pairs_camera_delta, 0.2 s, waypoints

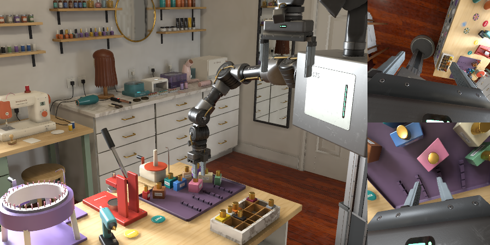R 73 246 1891, 1 96 28, 75 -19 64, 40. L 254 -132 993, 1 96 28, -74 -19 65, 110. Base. Camera 881, -1 -96 -28

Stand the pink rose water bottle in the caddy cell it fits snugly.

R: position x=-13 y=-8 z=+51 rotation rx=+0.2 ry=+0.0 rz=+0.0 | L: position x=+0 y=+0 z=+0 | base forward=+0 left=+0 turn_left=+0.0
